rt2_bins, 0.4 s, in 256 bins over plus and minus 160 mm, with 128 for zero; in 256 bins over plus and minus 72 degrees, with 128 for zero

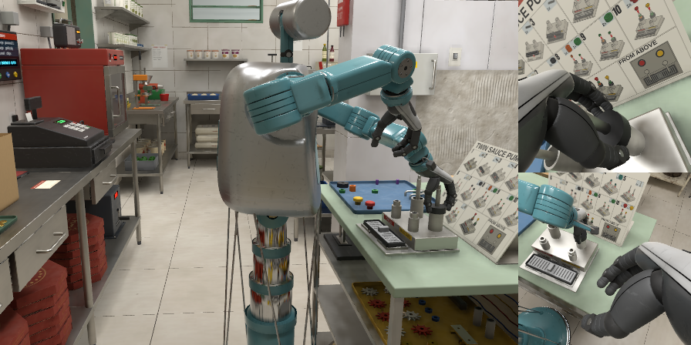R 258 -323 335, -35 43 -83, 94 13 -33, 40, tips 15 19 125, 21 74 125, 4 74 125. L 476 -122 119, 1 -3 -100, -92 -40 0, 49, tips 15 -14 124, 24 -78 125, 7 -78 125. Base. Camera -53 -1414 529, 1 97 -23, 100 -1 0

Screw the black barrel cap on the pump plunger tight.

0 128 128 128 128 128 128 148 128 128 128 128 128 128 128 128 128 129 128 128 128 127 90 132 128 130 128 128 129 128 127 129 128 128 128 128
